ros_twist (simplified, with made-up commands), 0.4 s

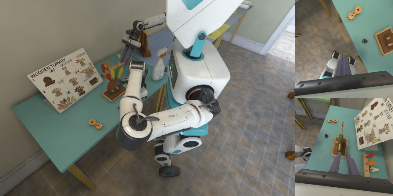R 422 -297 194, 37 44 -82, 76 -65 0, 25. L 316 85 182, 0 0 -100, 50 -87 0, 0. Base. Camera 306 578 820, -6 -65 -75, -100 1 7

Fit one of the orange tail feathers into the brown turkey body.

right_twist: {linear: {x: 0.030, y: -0.270, z: -0.033}, angular: {x: -0.62, y: 0.45, z: -0.02}}
right_gripper: {position: 0.025}
left_twist: {linear: {x: 0.000, y: 0.000, z: 0.000}, angular: {x: 0.00, y: 0.00, z: 0.00}}
left_gripper: {position: 0.000}
cmd_vel: {linear: {x: 0.000, y: 0.000}, angular: {z: 0.000}}
